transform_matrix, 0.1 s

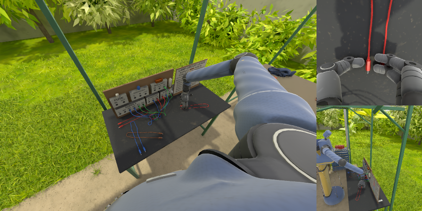R 736 -600 7, -10 3 -99, -95 30 10, 24, tips 0 -24 159, 15 22 160, -15 22 160. Base. Head -23 49. Camera 130 -41 914, 60 -26 -76, -40 -92 0
matrix: -0.298 -0.950 -0.097 0.736 -0.954 0.297 0.031 -0.600 -0.001 0.102 -0.995 0.007; gripper: 0.024; thumb: 0.000 -0.024 0.159; index: 0.015 0.022 0.160; middle: -0.015 0.022 0.160
base: 0.000 0.000 0.000
head: -0.407 0.851

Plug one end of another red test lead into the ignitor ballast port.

matrix: -0.299 -0.950 -0.093 0.736 -0.954 0.297 0.030 -0.599 0.000 0.098 -0.995 0.003
